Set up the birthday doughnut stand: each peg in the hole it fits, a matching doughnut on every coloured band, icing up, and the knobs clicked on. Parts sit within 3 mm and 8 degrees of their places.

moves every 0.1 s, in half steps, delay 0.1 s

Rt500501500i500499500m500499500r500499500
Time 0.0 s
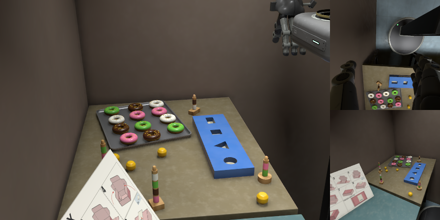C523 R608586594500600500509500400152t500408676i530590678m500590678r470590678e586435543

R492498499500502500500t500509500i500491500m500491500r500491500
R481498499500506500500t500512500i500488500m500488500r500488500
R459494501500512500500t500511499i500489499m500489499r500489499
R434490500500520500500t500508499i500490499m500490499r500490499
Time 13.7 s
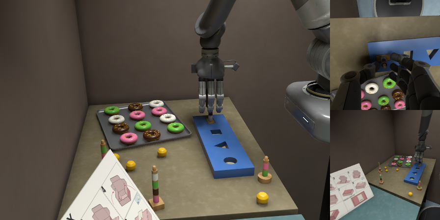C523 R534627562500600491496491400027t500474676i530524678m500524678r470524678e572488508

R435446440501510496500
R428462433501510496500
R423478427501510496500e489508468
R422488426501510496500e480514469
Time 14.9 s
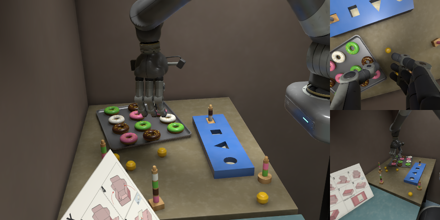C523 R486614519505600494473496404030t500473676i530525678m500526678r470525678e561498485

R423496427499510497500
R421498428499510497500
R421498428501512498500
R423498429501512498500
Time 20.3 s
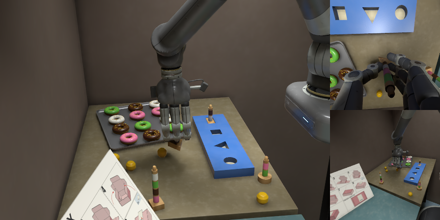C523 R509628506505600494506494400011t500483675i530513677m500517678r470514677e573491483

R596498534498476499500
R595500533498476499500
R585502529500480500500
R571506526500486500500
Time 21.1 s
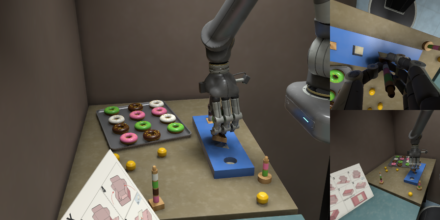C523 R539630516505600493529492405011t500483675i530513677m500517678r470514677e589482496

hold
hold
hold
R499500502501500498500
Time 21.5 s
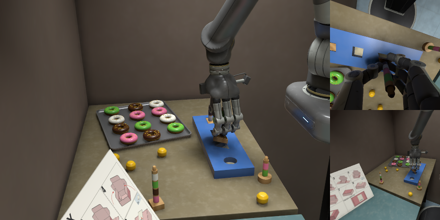C523 R539631516506600494529492405011t500483675i530513677m500517678r470514677e588482495

R501502503501500496500
R502504501500502496500
R504506501500502494500
R503510503502502494500
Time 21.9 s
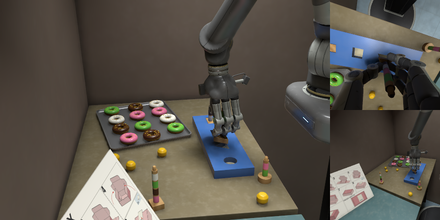C523 R540631517510599494528492404011t500483675i530513677m500517678r470514677e586483493

R502514501501502496500
R502518501
R500520500
R500520500
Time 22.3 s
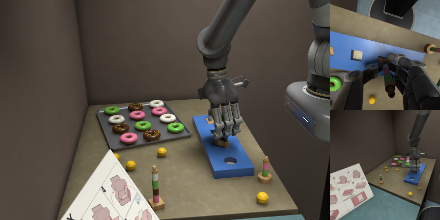C523 R540635517511599495527492404011t500483675i530513677m500517678r470514677e581486491

R500518500
R500516500
R500516500
R500510500
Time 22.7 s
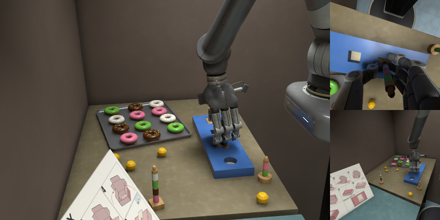C523 R540639517511599495527492404011t500483675i530513677m500517678r470514677e577488490

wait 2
Rt500503499m500495498
Rt500501500m500498500
Rt500499500i500501500m500501500r500501500
Rt500498500i500503500m500502500r500503500
Rt500496500i500504500m500503500r500504500
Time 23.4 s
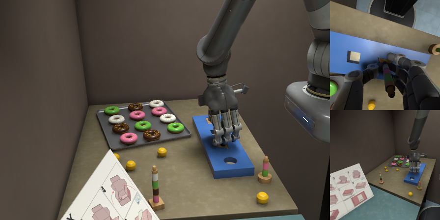C523 R540640517511599495527492404013t500482675i530514677m500518679r470514677e576488490

R500502500t500495500i500505500m500504500r500505500
Rt500494501i500506501m500504500r500506501
Ri500506501r500505501
Rr500504501
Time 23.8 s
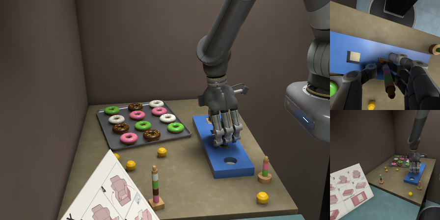C523 R540640517511599495527492404022t500477676i530519677m500522679r470520677e576488490

Rt500498500
hold
Ri500501500r500501500
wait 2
R500488500
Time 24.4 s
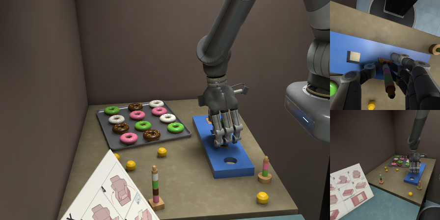C523 R540640517511599495527492404025t500475676i530523678m500523679r470523678e576488490

R502474501
R502450501
R501430498e572466535
R503412493501500498500e591464553
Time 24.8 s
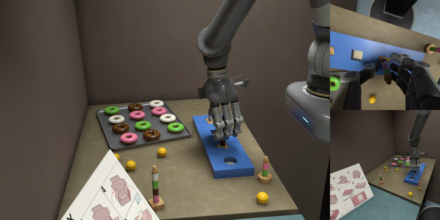C523 R540629516511599495527492404025t500475676i530523678m500523679r470523678e587483494

R504408491501500496500t500498500i500502500m500502499r500502500e597470566
R506436490502500494500
R506468491t500498500m500502500
R503482488r500501500
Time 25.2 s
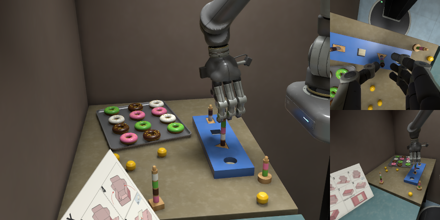C523 R542615515513599495527492404028t500473676i530525678m500525678r470525678e603478505

R504482489501500498500
R508482490
R506484490501500498500
R506484490501500496500
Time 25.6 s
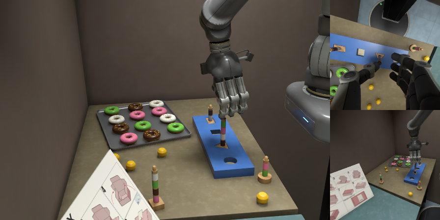C523 R543612512514599496527492404029t500473676i530525678m500526678r470525678e607478510

R506484490
R508484484501500498500e517500507
R524488460504500495500e519498501
R542494431506500491500
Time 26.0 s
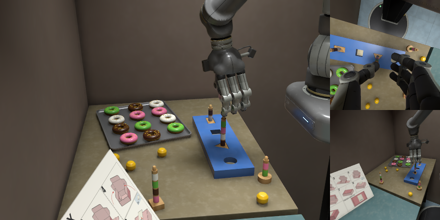C523 R546609508516599498527494404029t500473676i530525678m500526678r470525678e611478512

R548514416506500491500
R548534416506500491500
R547544418506500491500
R548546420506500491500
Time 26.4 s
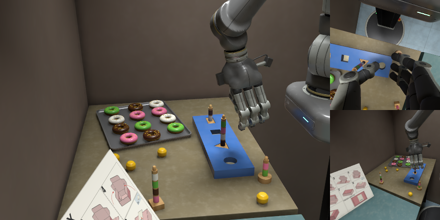C523 R556614489522597503527497404029t500473676i530525678m500526678r470525678e608478507

R543544429504502491500
R534542440501502492500
R522534461
R511524483498500499500
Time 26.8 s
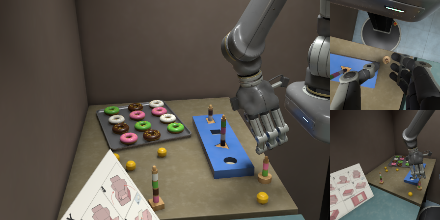C523 R563623476527596506526499403029t500473676i530525678m500526678r470525678e601479497

R504512495
R501504498
hold
hold
hold
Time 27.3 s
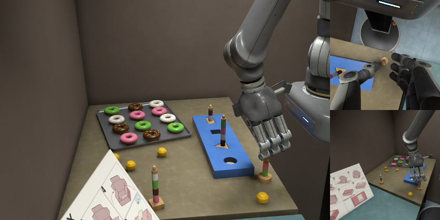C523 R564625476527596505526498403029t500473676i530525678m500526678r470525678e600479495

R500508500
R500518500
R500534500
R499548502502500501500
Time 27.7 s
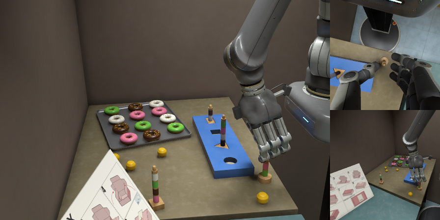C523 R564629476527596505526498403029t500473676i530525678m500526678r470525678e597481492

R500554500
R500552500
R499538502
R500522500
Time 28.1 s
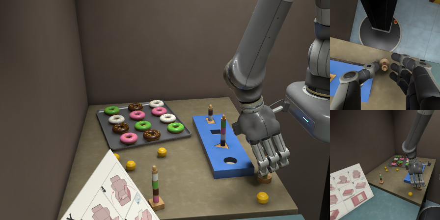C523 R564640476527596506526499403029t500473676i530525678m500526678r470525678e588485483

R500512500
R500506500
hold
hold
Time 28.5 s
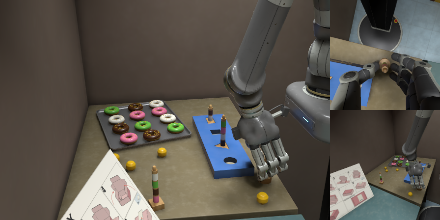C523 R564642476527596506526499403029t500473676i530525678m500526678r470525678e586486481

Rt500504500i500496500m500495500r500496500
Rt500512500i500488500m500487500r500488500
hold
Rt500503499i500499499m500498499r500499499
Rt500506498i500498499m500498499r500498499
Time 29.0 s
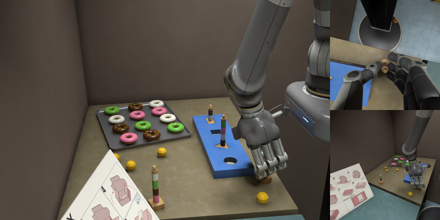C523 R564641476527596506526499403012t500481676i530515678m500517679r470515678e587486482

Rt500506497i500499499m500497498r500499499
hold
Rm500495499
Ri500499500m500494498r500499500
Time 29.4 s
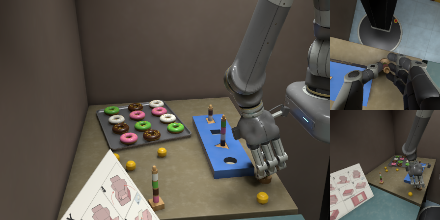C523 R564641476527596506526499403011t500483675i530514677m500518678r470514677e587486482

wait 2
R500488500
R497472501
R487454512498500499500
R469446524496498499500
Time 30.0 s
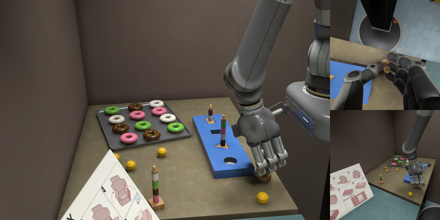C523 R564637476527596506526498403011t500483675i530514677m500518678r470514677e591483486

R445454543494498498500
R428468558494500498500
R423482560494500498500
R431494555494500500500
